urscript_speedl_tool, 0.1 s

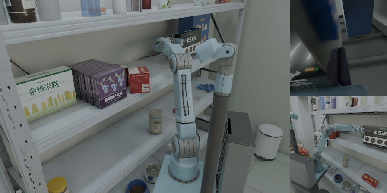R 220 271 1468, 63 -2 77, -77 -1 63, 53. Base. Camera 869, -1 43 90, 100 2 0

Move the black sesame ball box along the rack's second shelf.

speedl(in_tool([0.035, 0.000, 0.002, 0.00, 0.00, 0.00]), a=5)
rq_move(99)
set_base([0.000, 0.000, 0.00])
